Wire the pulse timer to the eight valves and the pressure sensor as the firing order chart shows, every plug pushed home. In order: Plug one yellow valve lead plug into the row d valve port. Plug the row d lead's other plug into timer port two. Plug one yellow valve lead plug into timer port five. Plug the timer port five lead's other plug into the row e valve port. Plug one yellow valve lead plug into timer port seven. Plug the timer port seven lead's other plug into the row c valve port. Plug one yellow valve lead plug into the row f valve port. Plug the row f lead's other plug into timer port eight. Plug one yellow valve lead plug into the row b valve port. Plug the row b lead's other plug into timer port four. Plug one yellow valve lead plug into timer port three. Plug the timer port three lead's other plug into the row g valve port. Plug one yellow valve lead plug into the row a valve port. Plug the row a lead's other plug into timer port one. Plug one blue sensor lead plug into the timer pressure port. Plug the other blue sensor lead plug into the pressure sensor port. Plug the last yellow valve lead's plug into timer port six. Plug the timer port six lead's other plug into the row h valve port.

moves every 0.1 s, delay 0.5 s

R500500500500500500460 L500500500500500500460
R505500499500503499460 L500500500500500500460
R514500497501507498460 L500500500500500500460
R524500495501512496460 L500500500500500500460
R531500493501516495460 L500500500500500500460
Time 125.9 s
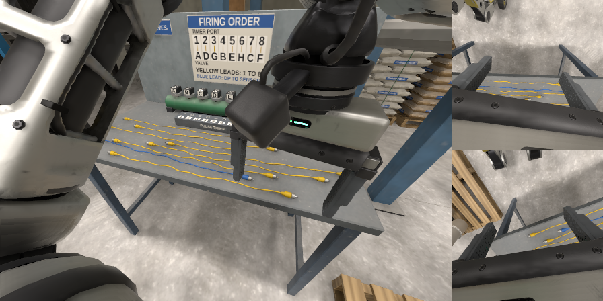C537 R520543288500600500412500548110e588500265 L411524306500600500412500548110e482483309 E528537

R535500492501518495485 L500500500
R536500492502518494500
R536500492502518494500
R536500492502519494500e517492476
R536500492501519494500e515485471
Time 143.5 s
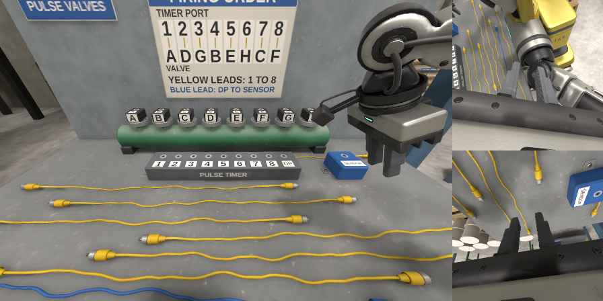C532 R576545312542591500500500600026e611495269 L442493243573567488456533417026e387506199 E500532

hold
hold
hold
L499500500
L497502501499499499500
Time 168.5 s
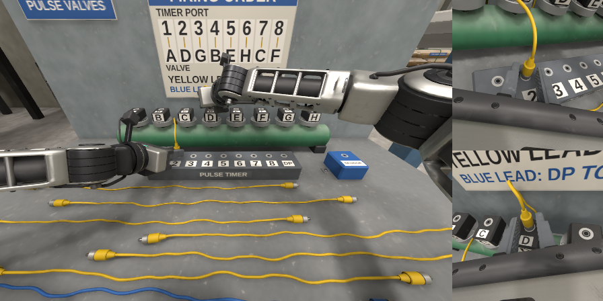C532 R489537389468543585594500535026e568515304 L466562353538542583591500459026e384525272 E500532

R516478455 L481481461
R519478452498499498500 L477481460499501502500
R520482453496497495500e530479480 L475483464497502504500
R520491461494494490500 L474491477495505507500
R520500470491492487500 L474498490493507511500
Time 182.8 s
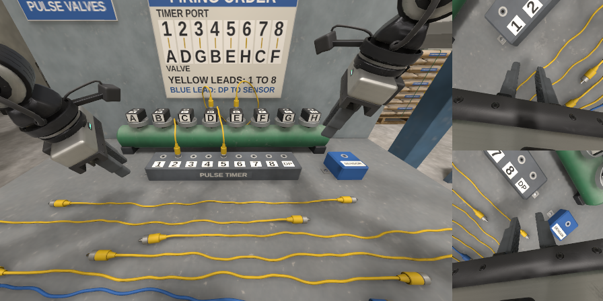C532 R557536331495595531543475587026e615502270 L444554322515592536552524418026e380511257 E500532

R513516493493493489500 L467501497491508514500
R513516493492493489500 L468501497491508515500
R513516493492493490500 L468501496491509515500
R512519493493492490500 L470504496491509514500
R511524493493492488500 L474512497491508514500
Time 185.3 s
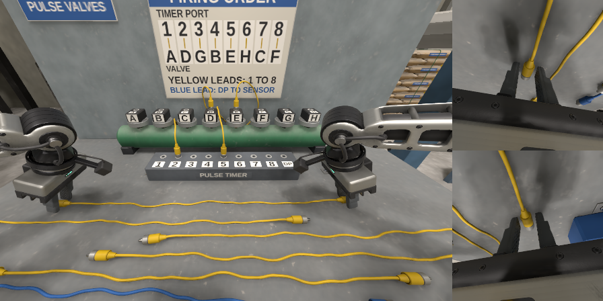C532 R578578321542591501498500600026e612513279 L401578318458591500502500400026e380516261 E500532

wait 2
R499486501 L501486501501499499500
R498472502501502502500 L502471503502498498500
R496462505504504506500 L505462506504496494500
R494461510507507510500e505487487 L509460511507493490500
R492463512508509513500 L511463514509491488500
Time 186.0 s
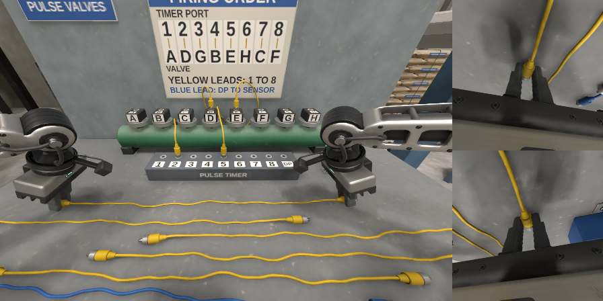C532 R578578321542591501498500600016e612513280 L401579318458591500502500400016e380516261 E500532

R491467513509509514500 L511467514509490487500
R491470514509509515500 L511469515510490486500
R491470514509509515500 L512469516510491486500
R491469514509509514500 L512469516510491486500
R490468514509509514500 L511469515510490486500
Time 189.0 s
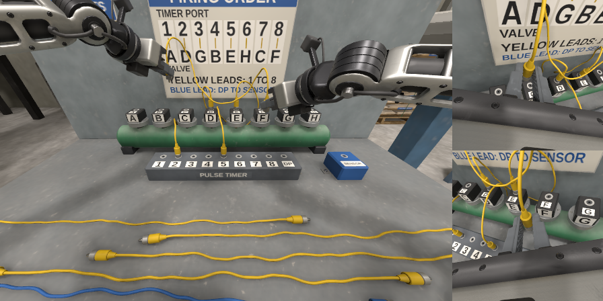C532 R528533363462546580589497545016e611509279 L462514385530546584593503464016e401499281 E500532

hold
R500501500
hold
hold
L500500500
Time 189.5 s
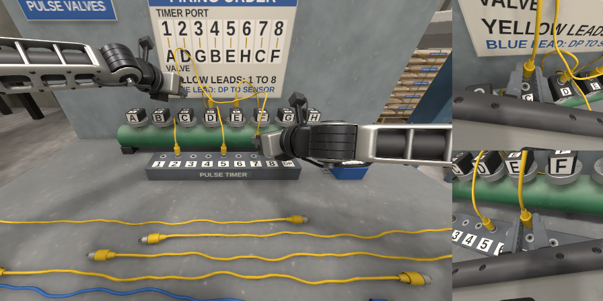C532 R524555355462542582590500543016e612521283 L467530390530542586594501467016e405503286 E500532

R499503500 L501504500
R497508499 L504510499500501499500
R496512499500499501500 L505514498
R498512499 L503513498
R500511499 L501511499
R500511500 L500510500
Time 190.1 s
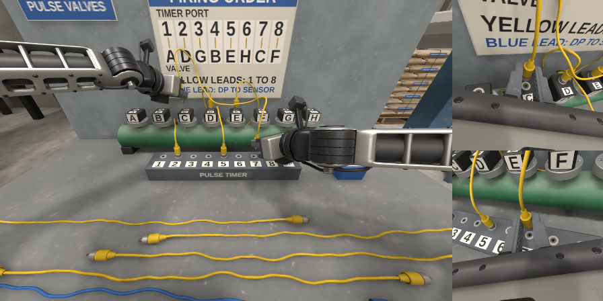C532 R524555355462543582590499543016e612522283 L467530390530542586594501467016e405504287 E500532

R501512501 L500512500
R501514501 L500515501
R500517501 L500518501e501503502
R500519501 L500520501
R500520501 L500522501
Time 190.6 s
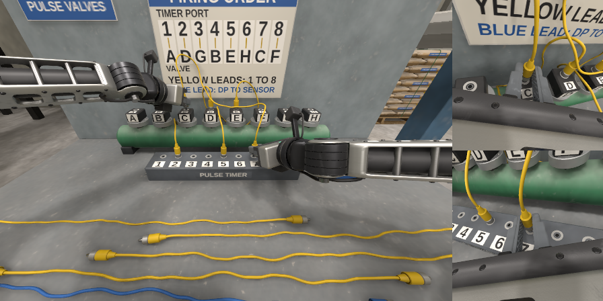C532 R523561354460542582590500544016e611525284 L468536389531542586594500466016e404507288 E500532

R500517501
R500512501e498496502 L500512501
R500503501 L500503501
R500498501 L500499501
L500498501
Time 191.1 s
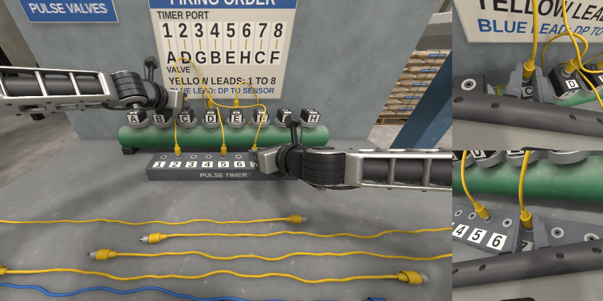C532 R523563355460539583590500543016e612529285 L468538390531539587594500466016e403509289 E500532

hold
hold
hold
R501498500501500500510 L500498500501500500510
hold
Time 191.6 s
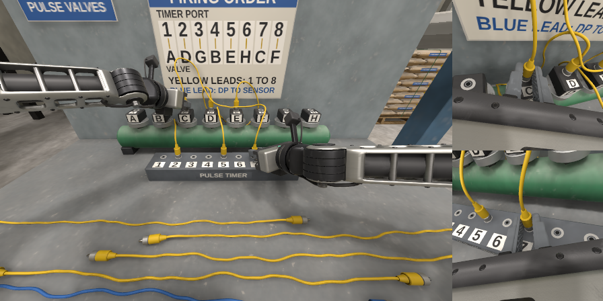C532 R523563354461542581590500543016e611527285 L468538389531542585594500466016e404508288 E500532

hold
hold
R502498494 L497499494
R507492484 L493492482
R513486473 L489484469
R518482464e521491472 L485480458e475492469
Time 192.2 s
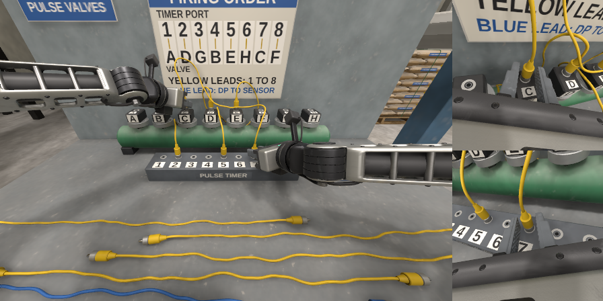C532 R523563354461542582590500543026e611527284 L468538389531542585594500466026e404507288 E500532

R519480460499500499500 L481479454499500501500e473492463
R518481461498499498500 L477480453497502502500e473496460
R513487470497498496500 L473486458495504506500
R507494484496496493500 L468496467492507511500
R502500495495494492500 L466503476490509513500
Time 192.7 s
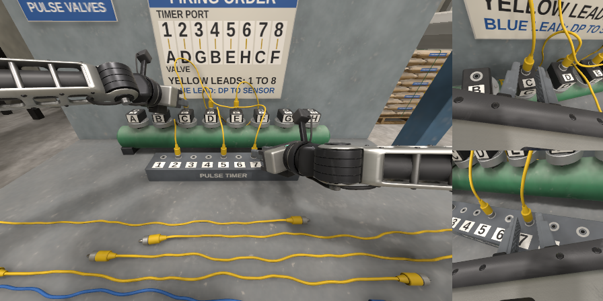C532 R527558346461542582590500543026e618525276 L465533380531542586594500466026e396506279 E500532

R500503500494494491500 L466506481489510514500
R500504500494495491500 L466506482489510514500
R500504501494495491500 L466506481490510514500
R500504501494494491500 L466506481490510514500
R500504501494494491500 L466506482490510514500
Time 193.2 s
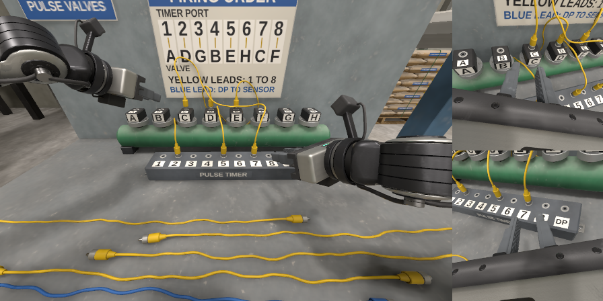C532 R534551331461547579589496546026e624521265 L452525360531549581592506461026e385505264 E500532

R500504501495494491500 L465506482490510514500e498499493
R500503501495495491500 L464505482490510514500
R500503500495495491500 L464505482490510514500
R500503501494494491500e492488507 L465505482490509514500
R501504501494494491500 L465505482490509514500
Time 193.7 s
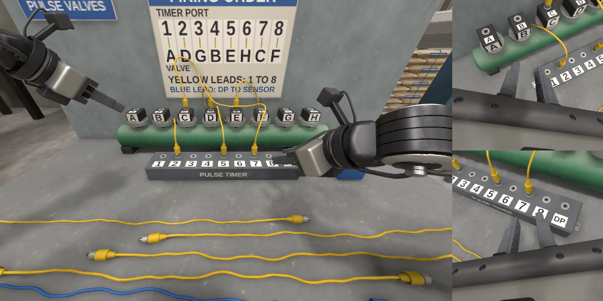C532 R534552331462561569582488556026e622516267 L434528349529571564580519443026e380509256 E500532

R501503501494494491500 L464505483490509515500
R500504500494494490500 L464507485490510515500
R500503501493494489500 L465510487490510514500
R501504501493493488500 L466513489490509514500
R502504501492492487500 L467516493490509514500
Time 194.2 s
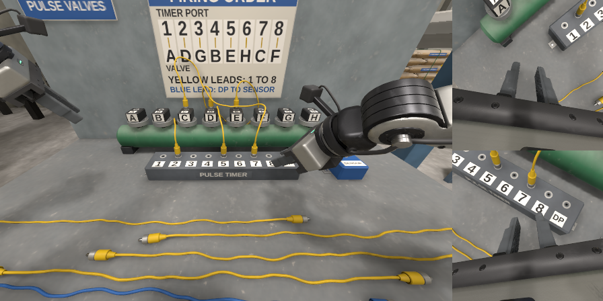C532 R534554332466574558573481566026e619511270 L415531339519587545562525425026e379510253 E500532

R502504501491491486500 L469518496490509514500e503495505
R502504502491491486500 L471520499491509513500e503496505
R502504501491491486500 L473519501492508512500
R502504501491491485500 L474520501492508512500
R502504501491491485500 L475520501492508512500
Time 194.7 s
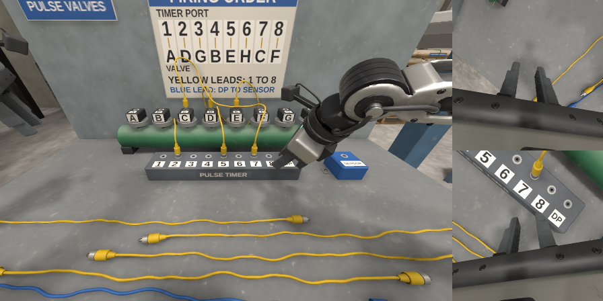C532 R535557332477587544558476578026e611506277 L395536331500597525538523411026e379511253 E500532

R502504501491491485500 L475520502492508512500
R503504501491491486500 L478519502493507511500
R503505501491491486500e476493512 L482519501494506509500e499508506
R503506500491491485500 L486518501495505508500
R503506500491490485500 L489518501496504506500
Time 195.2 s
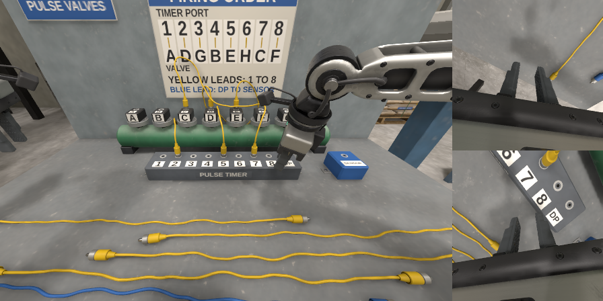C532 R536558333496597525537478590026e600501285 L380547331480597510519514403026e380510256 E500532

R503507499491491486500 L493517501496504505500
R504507499491491486500 L496516500497503504500e499508503
R503507499492492486500 L498515499498502503500e498510502
R502506499494493489500 L499513499499502503500
R502504499496495493500 L500508500
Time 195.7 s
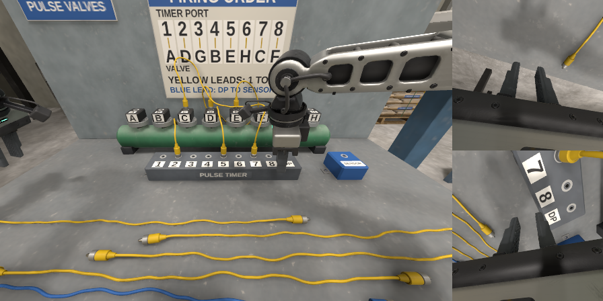C532 R537561333517598511518485597026e590499291 L370556331465594502507505400026e380513259 E500532

hold
hold
hold
B496500500
L500500500499500500500 B483500500
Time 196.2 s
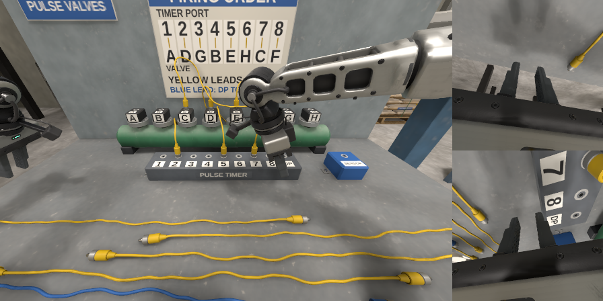C532 R539565333541591501500499600026e577500297 L368565331458591500501500400026e380517260 E500532

B467500500
B455500500
B451500500
B456500500
B468500500
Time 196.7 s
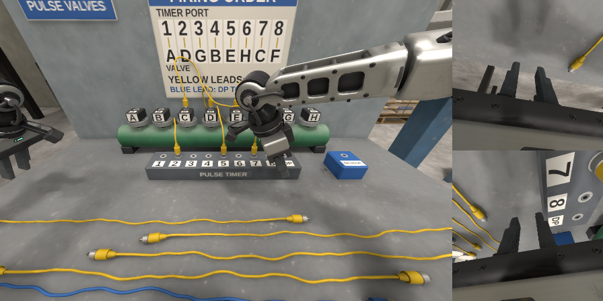C532 R539565332542591500499500600026e577500297 L368565331458591500501500400026e380516260 E500532

L500501501 B485500500
L500501502500500500500
hold
L500500500
hold
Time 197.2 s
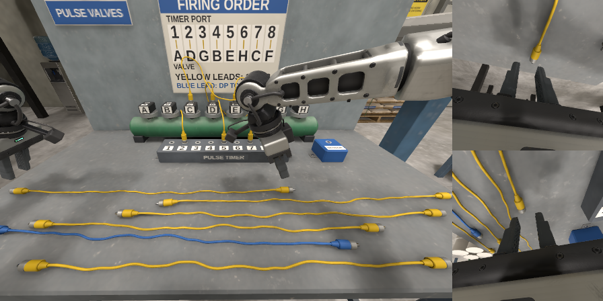C532 R539565333542591501499500600026e577500299 L368565332458591499501500400026e380516263 E500532

hold
hold
R504508500 L497508500
R507516500 L494517500
R509523500 L492524499
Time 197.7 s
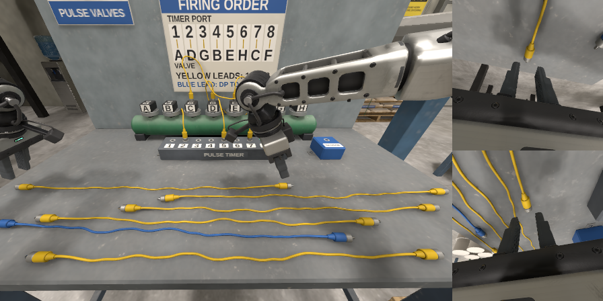C532 R539565333542591501499500600026e577500297 L368565331458591500501500400026e380516260 E500532

R508524500 L492525500e497513499
R505521500 L495521500
R502515500 L498516500
R501508500 L500508500
R500503500
R500500500
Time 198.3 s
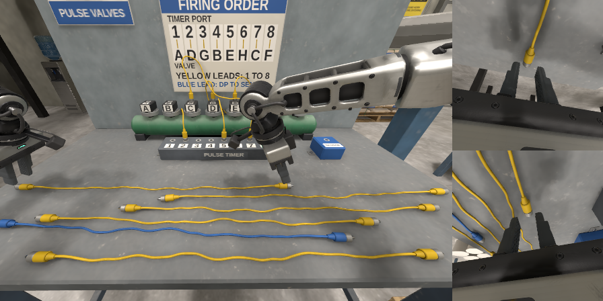C532 R541571333542591501499500600026e579503297 L366571331458591499501500400026e379519260 E500532

R500500500500500499474 L500500500500500500474
hold
R500500500500500500500
hold
hold
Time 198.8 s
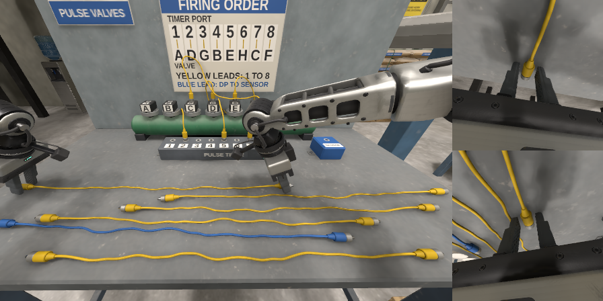C532 R543578333542591500499500600026e580506299 L365578331458591499501500400026e379522260 E500532

hold
R501487501 L502487501501499500500
R503474503501501502500 L507473502501499498500
R510466508504504505500 L519465507503497495500
R518465513506507508500 L530464513506494492500
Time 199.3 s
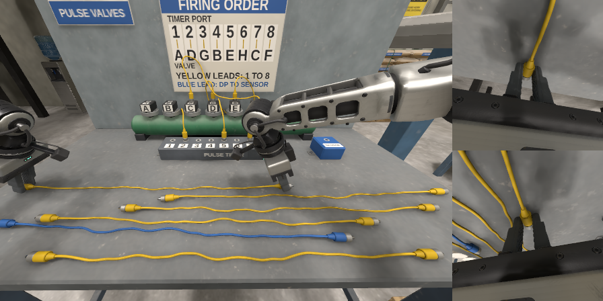C532 R543578333542591501499500600016e580506299 L365578331458591499501500400016e379522260 E500532

R523467518507508511500 L539466519507493489500
R526470520508508512500 L544470520508492488500
R526472520509509512500e528495480 L546472521508492487500
R526473520509509513500 L545472520508492487500
R526472521509509513500 L545472521508492487500e513485513
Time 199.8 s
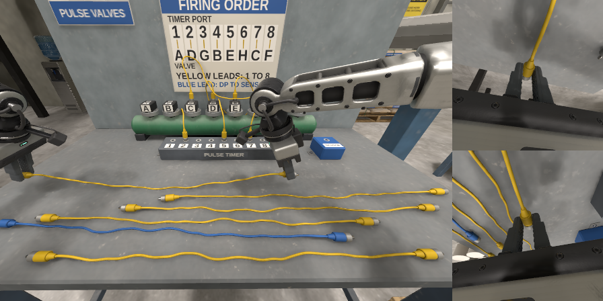C532 R547565336536593503504495600016e586501294 L372565334464593502506505400016e380518262 E500532

R527472521509509512500 L545472521509492487500
R526471521509509512500 L545472521509492487500
R526471521509509512500 L545472521509492487500
R527471522509509513500 L545471521508492487500
R527471521509508513500 L545471522508492487500
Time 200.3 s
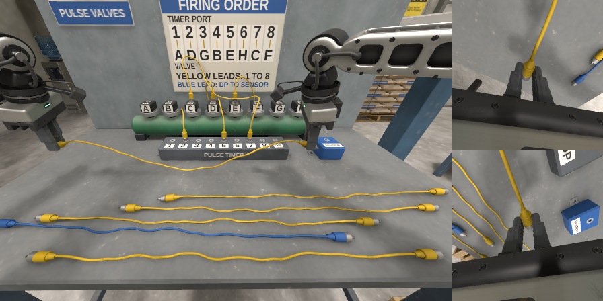C532 R559551345517598513521484596016e598500286 L393551344483598511521515403016e385513269 E500532

R527471521509508512500 L545471522509492487500
R527471522509509512500 L545472523509492487500e518488511
R527473521509510512500 L544473524509492487500
R527476521510509513500 L544475527509491487500
R526479521510509513500 L544478530509491487500
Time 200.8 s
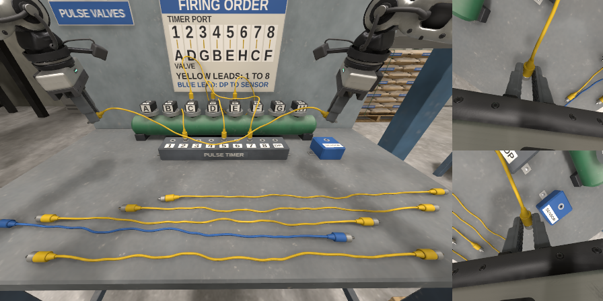C532 R575534358495596529543476587016e607502279 L420534357506596527542522412016e394505278 E500532

R527482520509509513500 L544481533509492487500
R526484519509509513500 L543484536509492487500
R525486519509509512500 L542487537509492487500
R521488520509509512500 L543489536509492487500
R514489521509509512500 L544492534509492487500
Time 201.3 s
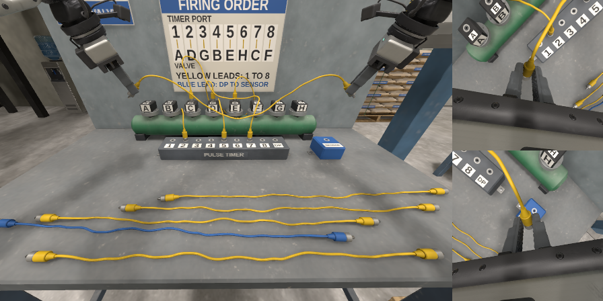C532 R589520369480586547563475574016e608503279 L444520371522587544560523424016e406500285 E500532

R500491522509509512500 L547496528509492488500
R484493523508508511500 L549501520508493489500
R466495522506506509500e496500504 L549507510507494491500
R454497522505505507500 L547512502506495493500
R449499520505504506500 L544513497505496494500e512496502
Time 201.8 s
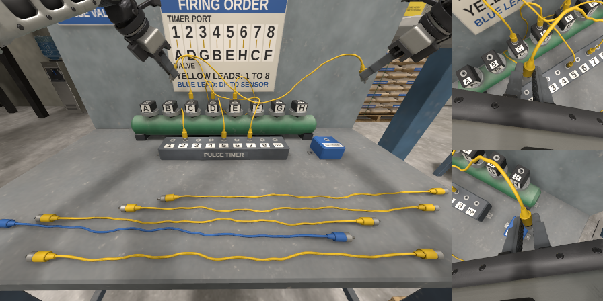C532 R601513380470571563579481559016e608505281 L467513389534572561576517437016e422501295 E500532

R449500519504504506500 L543513495504497494500
R449500519504504506500 L542513495503497494500
R448500519504504505500 L541514495503496494500
R449500519504504505500 L542514495504496495500
R449500519504504505500 L542513495504497495500
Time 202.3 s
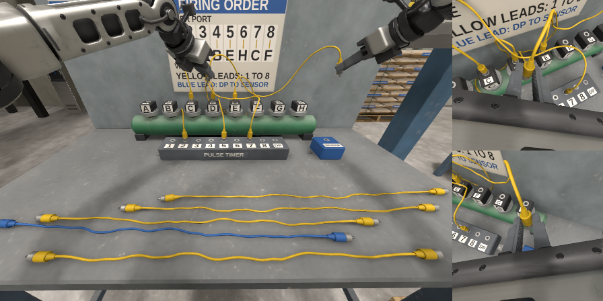C532 R586511391468560574587488548016e606506283 L491517394537560571584512447016e430502298 E500532

R450501520504504505500 L542515494503497494500
R450505520504503505500 L540519493503497494500
R456513520504503505500 L536528490503497495500
R464522519503503504500e473506513 L530537487503497496500
R477531517502502503500 L519545485502498497500
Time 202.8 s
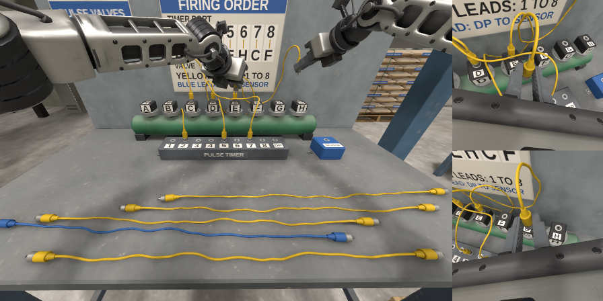C532 R556511402468550580591494540016e593504292 L516524392538550578588506453016e442501300 E500532

R488535513 L510548483
R496533510 L503542486e498514506
R499525507 L501533489e499511504
R500514503 L500518493
hold
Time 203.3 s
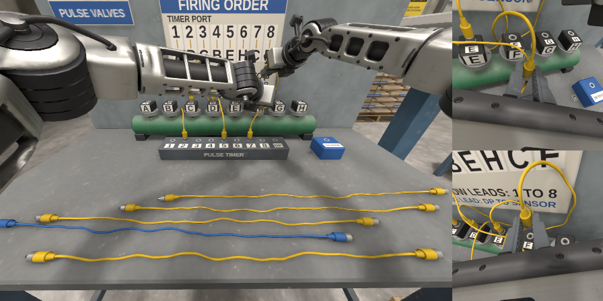C532 R535518411469544584594499535016e580506298 L532539387538543582591501458016e452503301 E500532

hold
hold
hold
hold
R501500501
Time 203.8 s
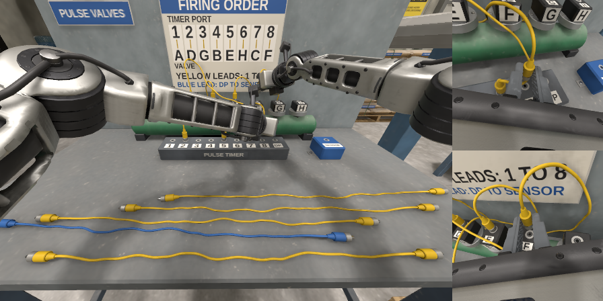C532 R533531415468543585594500535016e577512302 L534555381538542582591501458016e452510303 E500532

hold
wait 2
L498489500
L498481495
L497488480
L497504467500499499500e488493498
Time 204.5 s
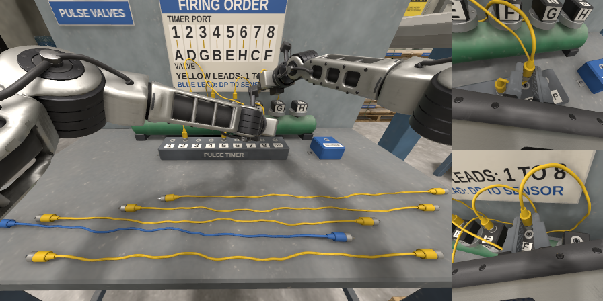C532 R534530415469543585594500535016e577512302 L534555381538543582591501458016e452510303 E500532

L498517474e492503501
L499524491e499511504
R500500501 L501521505e503514505
L502513512e506511504
L503506516e507508502
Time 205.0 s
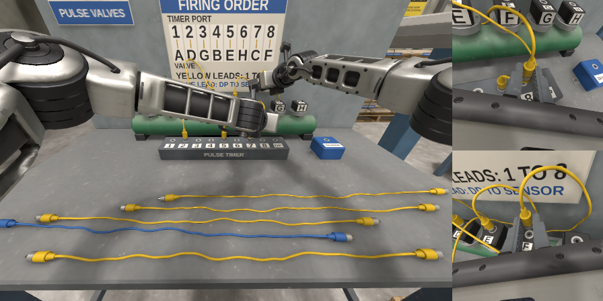C532 R534531415469543585594500535016e577512302 L533551375538543582591500458016e450506302 E500532

L503502518e508506501
L503500518e509505501
L504500518e509506501
L504500517e510506501
L503500515e509504500
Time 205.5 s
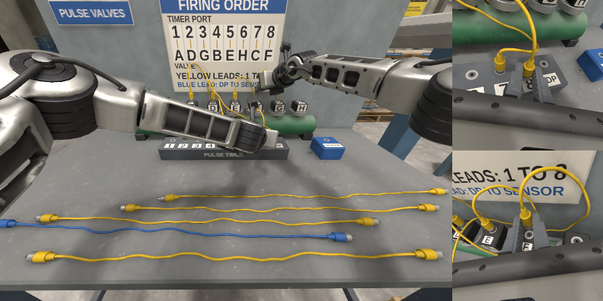C532 R534530415469543585594500535016e577513302 L533560374537543582591500459016e449511304 E500532

L501499509
hold
hold
L500500500
R500501500 L500500499
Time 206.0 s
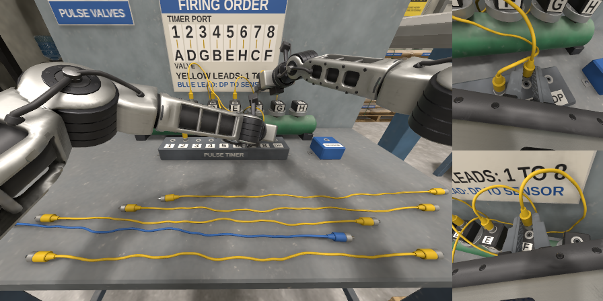C532 R534530415469543585594500535016e577512302 L535560384537543582591500459016e455514304 E500532

R497504499501500501500 L500500492
R495509498 L499501485501501500500
R496511498 L499503488
R498512499 L500506495
R500512500 L501509499
R500512500 L500512501
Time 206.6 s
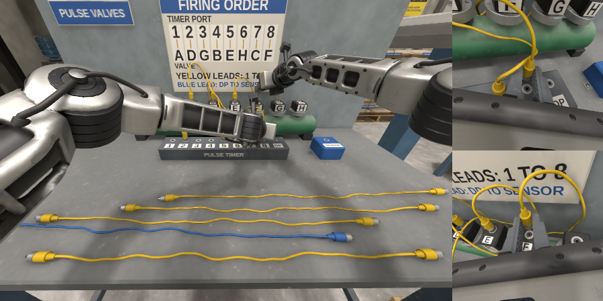C532 R533531415468542585594500535016e577513302 L535560383537543582591500459016e455514304 E500532

R500513500 L500514500499500500500
R500516500 L500517501
R500519501 L500519501
R500522501 L500521501
R500522501 L500518501
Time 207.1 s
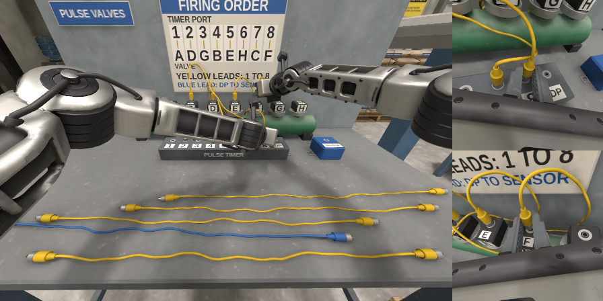C532 R532536415468541585594500535016e578514302 L535561380538541583591500458016e453515305 E500532

R500520501 L500516501
R500508501 L500509501e502495498
R500500501 L500501501
R500499501 L500499501
R500498500
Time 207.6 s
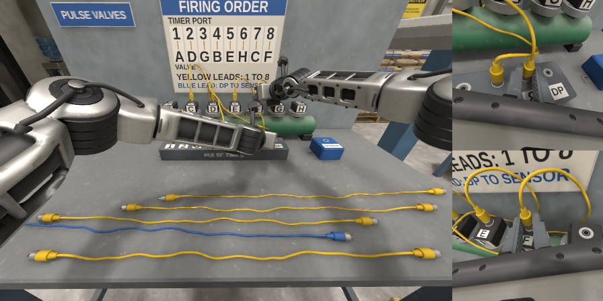C532 R532539415468538587594500535016e579515303 L535563381539538584591500458016e453518306 E500532

hold
hold
R500498500501500500510 L500499500500500500510
hold
hold
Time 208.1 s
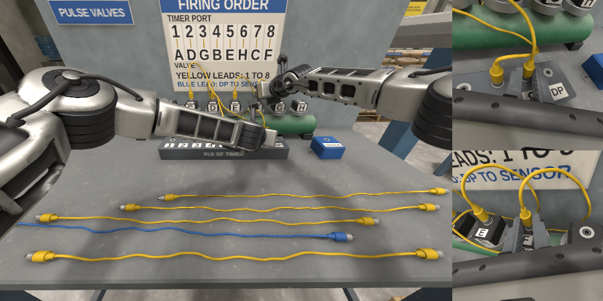C532 R532538415468542585594500535016e579514302 L535563380538542582591500458016e453515305 E500532

hold
R502498494 L497497494
R506492483 L492492483
R512484470 L486485471e479480495
R515480459 L482480461e474474492
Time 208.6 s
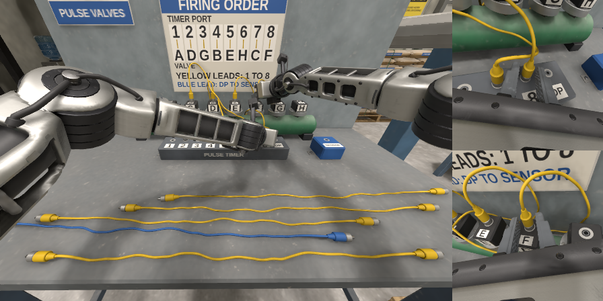C532 R532537415468541585594500535026e579514302 L535562380538542582591500458026e453515305 E500532

R519479453499500499500e537471466 L479479456499500501500e472473489
R522481452497498498500e537479464 L478480456498501503500e472473486
R527488457495496494500 L477486463496503506500e475473484
R532496464493493490500 L478494472493506510500e479473482
R535503470491491487500 L479501480491508513500
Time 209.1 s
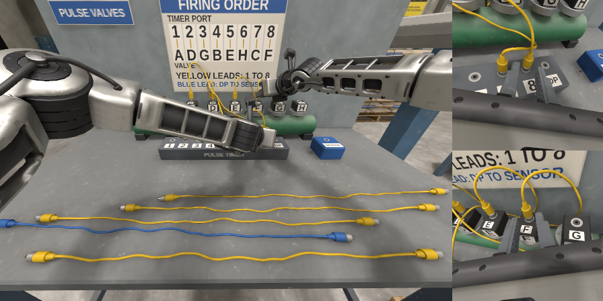C532 R536533406468541585594500535026e586508297 L531558371538541582591500458026e448511304 E500532

R535506474490490486500 L480503485491509514500
R535506476490489486500 L481504488491509514500
R535507477490489486500 L480504488490508514500
R535507477490490486500 L481504488490508514500
R535506477490490486500 L481503488491509514500
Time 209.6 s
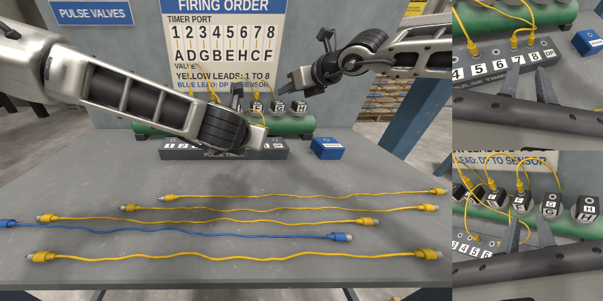C532 R552527382468553579590491543026e607500278 L518551351538554575587508451026e432494294 E500532

R536506477490490486500 L480504488491509514500e493494493
R536507477490490486500 L480504488490508514500
R536508478490490486500 L480503488491508514500
R536510478491491486500 L480504487491509514500
R535511478491491486500 L481503488491509513500
